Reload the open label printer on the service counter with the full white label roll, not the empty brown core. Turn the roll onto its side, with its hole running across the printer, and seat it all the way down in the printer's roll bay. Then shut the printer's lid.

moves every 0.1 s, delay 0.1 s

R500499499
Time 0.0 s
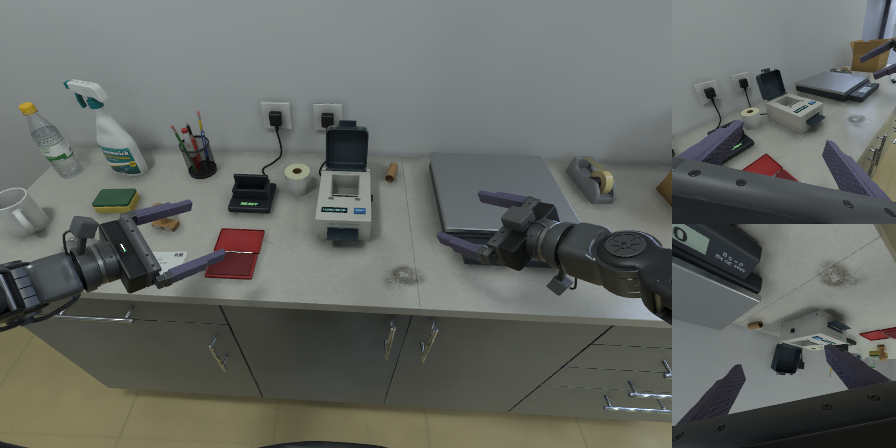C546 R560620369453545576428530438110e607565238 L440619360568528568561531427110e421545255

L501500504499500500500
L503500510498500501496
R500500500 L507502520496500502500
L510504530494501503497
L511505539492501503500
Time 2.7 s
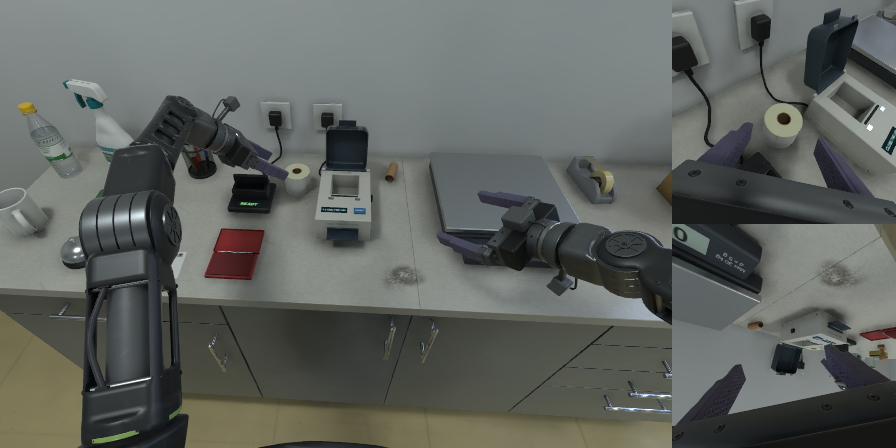C546 R560620369453545576428530438110e607565237 L462637431560571537553500415086e437580323

hold
L500500499
L503504502
L508510505
L513517509
L517521511
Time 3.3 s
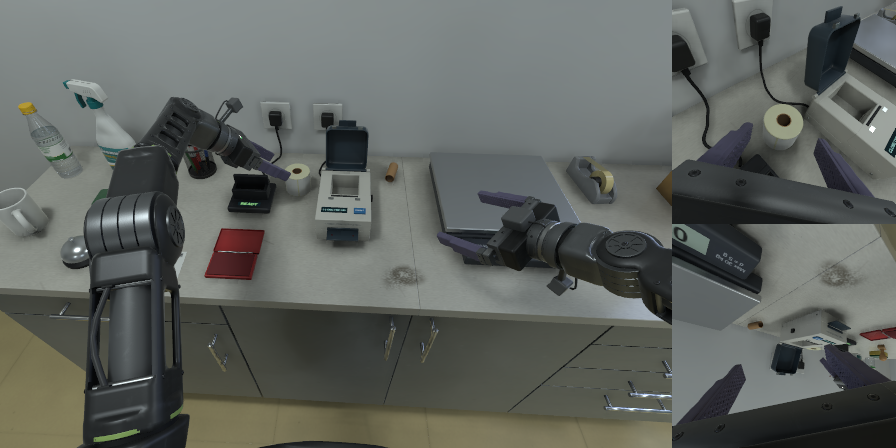C546 R560620369453545576428530438110e607565237 L464639433560571537553500415086e438582324

L518522512
L517520511
L513516508
L510511505
L505506502
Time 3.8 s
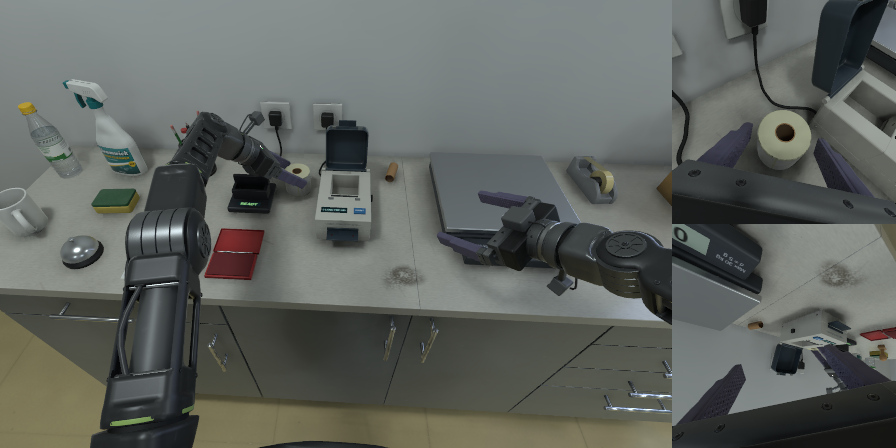C546 R560620369453545576428530438110e607565237 L473650439560571537553500415086e442594329

hold
hold
L499499499500500500460
L500499499500500500460
L500499498500500500460
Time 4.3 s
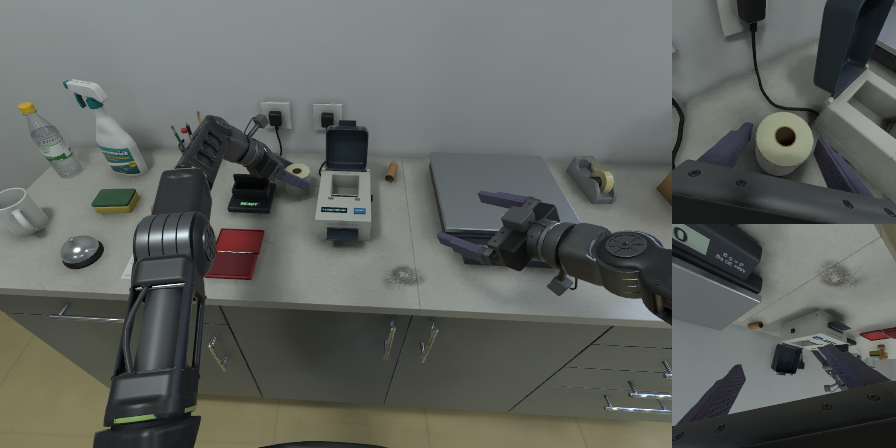C546 R560620369453545576428530438110e607565237 L474652440560571537553500415086e443596330

hold
L499499499500500500460
L499500499500500500460
L499500499500500500490
L500500499500500500490
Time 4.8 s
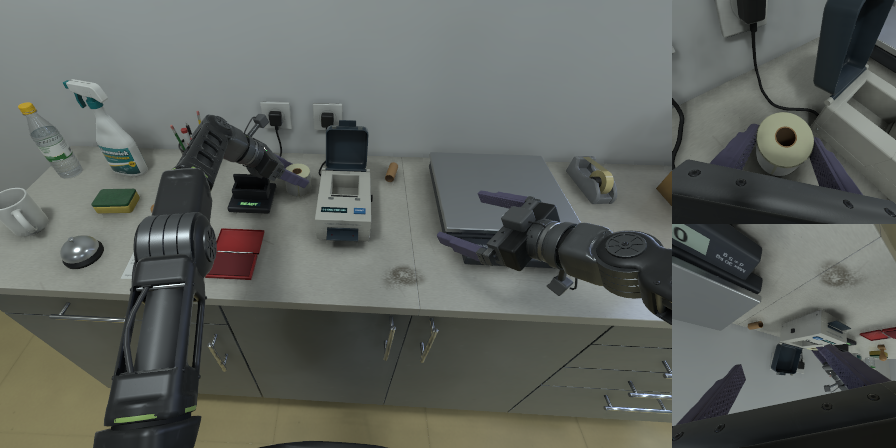C546 R560620369453545576428530438110e607565237 L474652440560571537553500415070e443596330

L500500498500500500490
hold
hold
hold
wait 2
R498498498501499498500 L499493494
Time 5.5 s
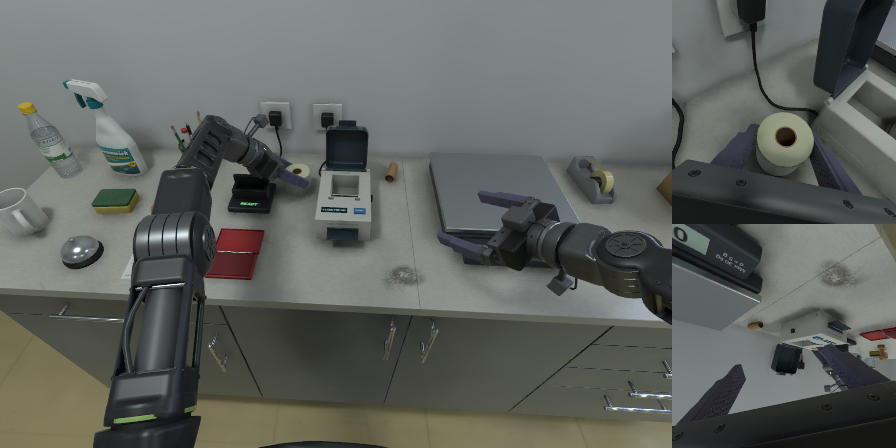C546 R560620369453545576428530438110e607565237 L474652440560571537553500415069e443596330

R497496497502497496496 L498484489499501499500
R495493495504494493500 L497470483498501497500
R493492494505492491493 L497462477496502497500
R492491493506491489500 L498456472496503497500
R491490493506491488496 L500456469495503496500
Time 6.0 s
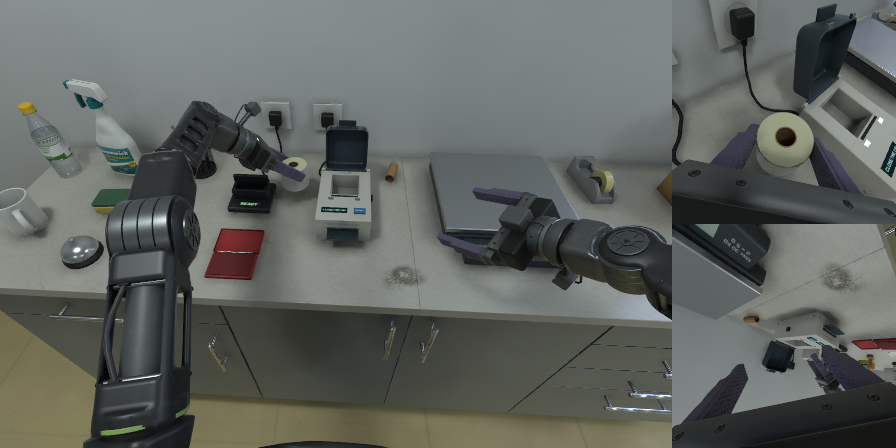C546 R557617367451546574439542433103e606565236 L473639431563571533551495414069e441585326

R491490493506491488500 L508459465494504495500
R491490493506490487497 L517464462493505494500
R492490493507490487500 L527472461493505494500e506474482
R491490493507490488496 L534480460492505494500
R492490493506490488500 L538485460492505494500
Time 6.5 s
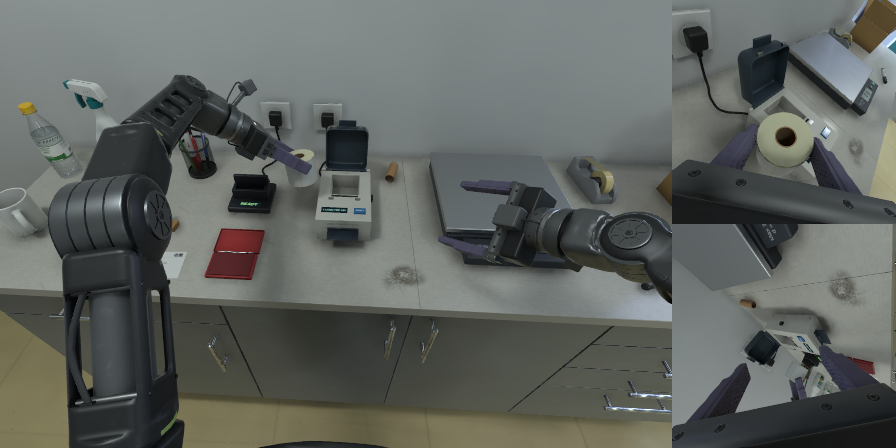C546 R553612364450550571464563431093e605563234 L482621412572567520544480412069e441568315

R492490494506490488497 L538488461492505494500
R491490493506490488500 L538488461492505493500
R491490493506490488497 L539488461492505493500
R491490493506490487500 L539487461492505494500
R491490493506490488497 L538488462492505494500
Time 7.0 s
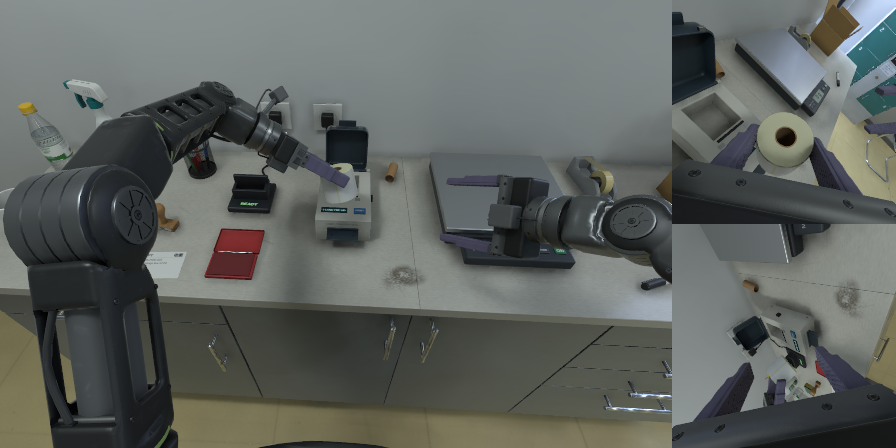C546 R548607361449554567494575435086e604563233 L504615391580560504533462413069e443558306

R491490493507490488500e502502500 L538488462493505494500
R491491493507490488497e502502501 L537488462493505493500
R492491494506491489500e501501501 L534489464493505494500
R493492495505493490500e500500502 L529490469493504495500
R495494496503495493500 L522492477495503496500
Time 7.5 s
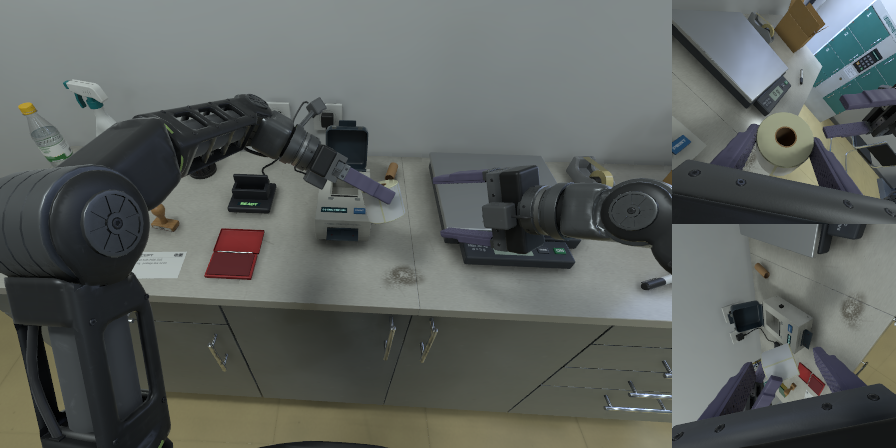C546 R544602358449557564522581445080e604563233 L524609371586550489520447417069e445553300

R496496497502496496500 L514494485497502497500
R498498498501498498500 L507496492
hold
hold
hold
L499499499
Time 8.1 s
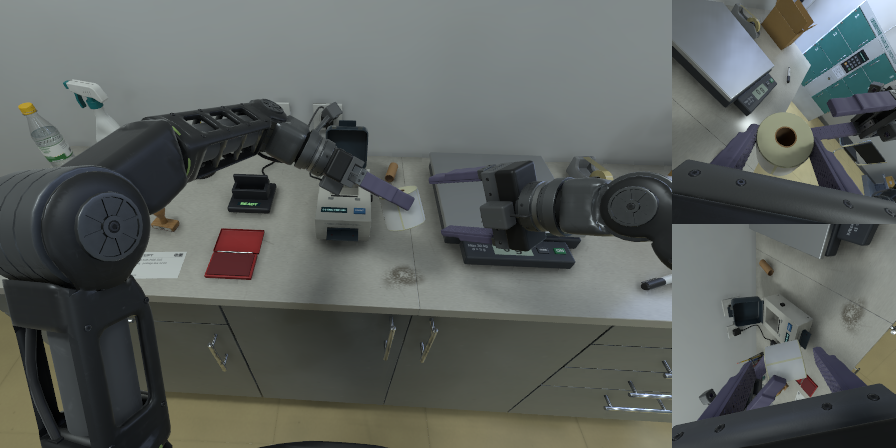C546 R543601357450559564529581449080e604563233 L530607366587547485516443419069e446552299

R498499498
R498498498 L498499499
R498498498
hold
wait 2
R496504504
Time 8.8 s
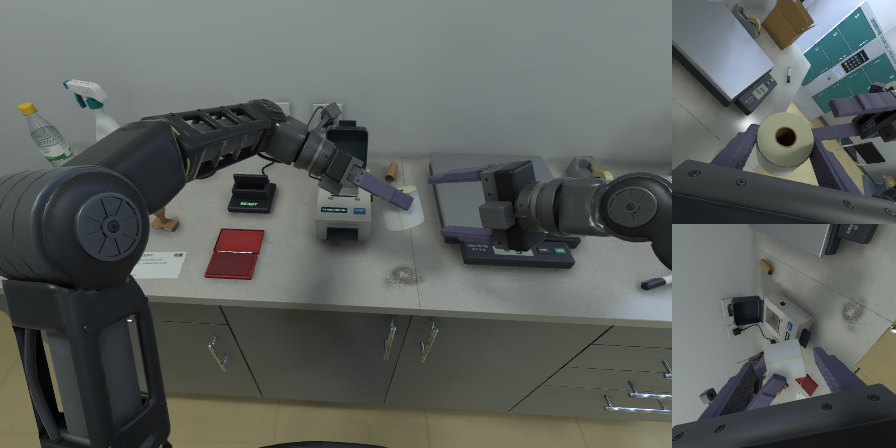C546 R543601357450559564529581449080e604563233 L529607366587547485516444419069e445552299

R491509509
R486514515
R484516518501500500500
R487513515
R491510510
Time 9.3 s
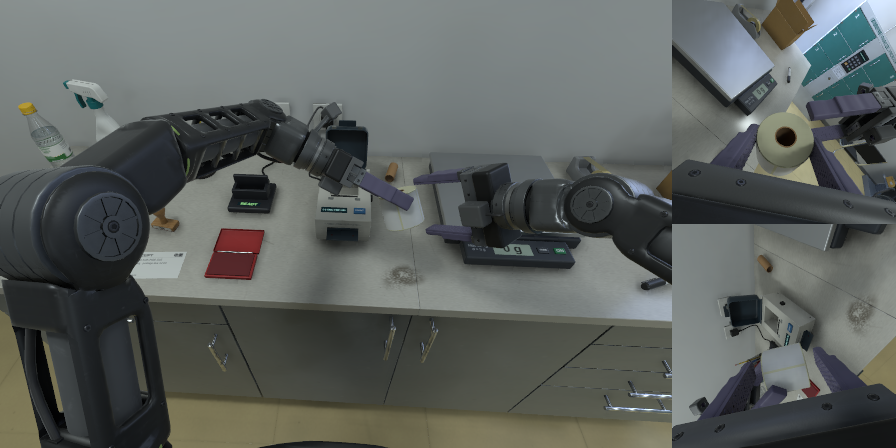C546 R538607363450559563529581449080e601559241 L529607366587547485516444419069e445552299

R495504504 L500499498
hold
R500499499
R499500499500500499460
R499500499500500499460
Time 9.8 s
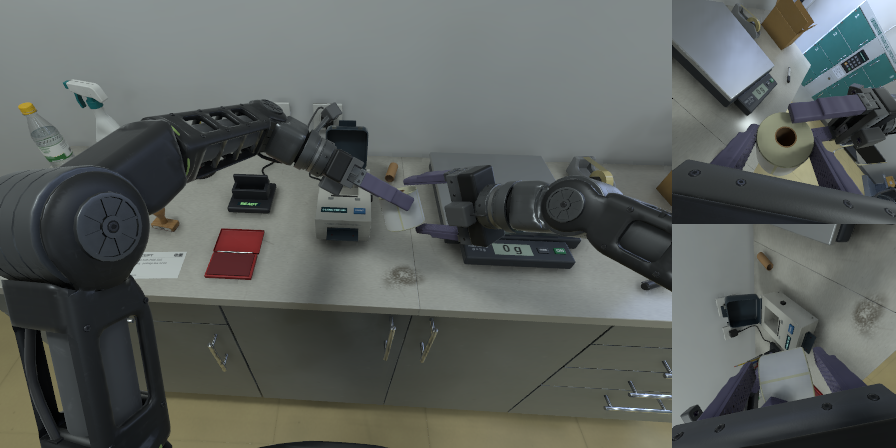C546 R535609366450558564529581449080e599557244 L529607366587547485516444419069e445552299

R499499499500500500460
hold
hold
R500499499500500500460
R500500499500500500460
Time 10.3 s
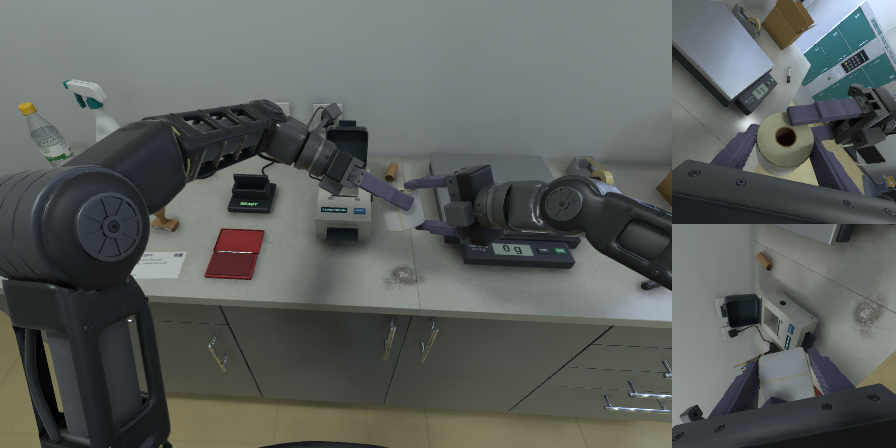C546 R535609366450558564529581449062e599557244 L529608366587547485516444419069e446552299

R500500499500500500490
R500500498500500500490
R499499498500500500490 L498498499500500499500
L498498499
hold
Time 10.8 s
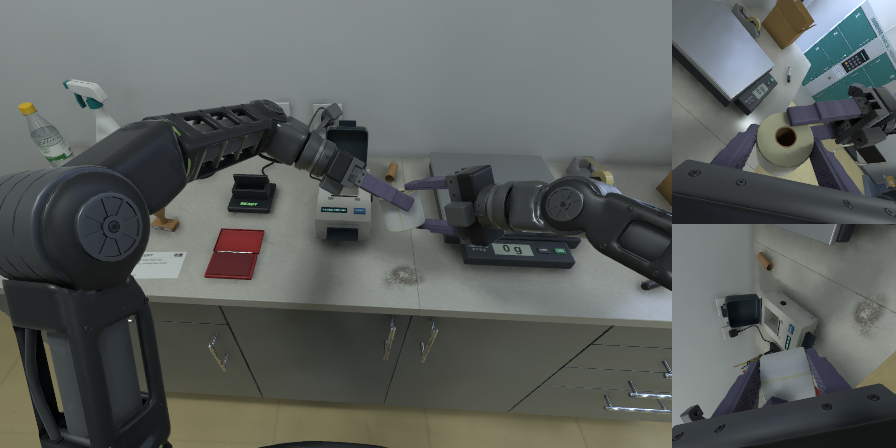C546 R535609366450558564529581449062e599557244 L530608366587547485516444419069e445552299

hold
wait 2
L499498499500500500516
hold
R500500499 L499499499500500499500
hold
